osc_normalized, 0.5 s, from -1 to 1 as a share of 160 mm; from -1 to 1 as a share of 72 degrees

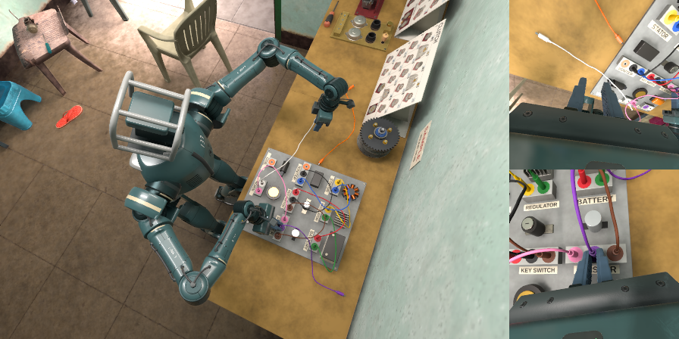R 461 -72 47, 59 9 -81, 15 -99 0, 10. L 463 334 185, -16 -16 -98, 24 -96 11, 27. Base. Camera 556 -267 1231, -22 30 -93, 91 39 -9

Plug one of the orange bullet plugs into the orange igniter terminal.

[0.001, 0.000, 0.000, 0.003, 0.006, 0.004, 1.00, 0.253, -0.193, -0.142, -0.106, 0.154, 0.203, 0.51, 0.000, 0.000, 0.000]
